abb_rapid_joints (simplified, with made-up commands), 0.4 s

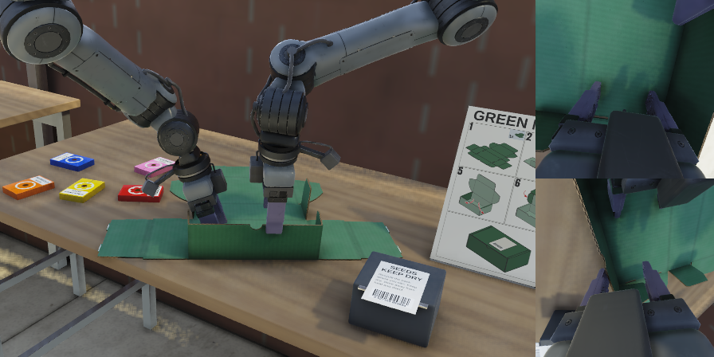R joints 41 6 -101 82 -59 -58 74, 278 30 85, 21 -3 -98, 97 -14 21, 60. L joints 24 28 -64 68 -48 -22 1, 353 117 19, -5 -35 -94, -99 15 0, 80. Torso joints 670. Base. Camera -575 251 525, 90 -22 -39, -22 -98 5
T_ROB_R: MoveAbsJ [40.6,6.3,-100.5,82.3,-59.1,-58.0,73.9], v10, fine, tool0;
T_ROB_R: g_MoveTo 60.5;
T_ROB_L: MoveAbsJ [24.2,27.5,-64.3,67.8,-48.0,-21.7,0.5], v10, fine, tool0;
T_ROB_L: g_MoveTo 80.0;
Set_torso [669.9];
Set_base [0.0,0.0,0.0];

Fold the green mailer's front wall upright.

T_ROB_R: MoveAbsJ [41.1,6.5,-100.9,81.5,-57.7,-57.2,72.7], v30, fine, tool0;
T_ROB_R: g_MoveTo 59.9;
T_ROB_L: MoveAbsJ [23.4,27.1,-65.0,66.3,-46.0,-21.4,-0.9], v30, fine, tool0;
Set_torso [668.9];
Set_base [0.2,0.0,0.0];
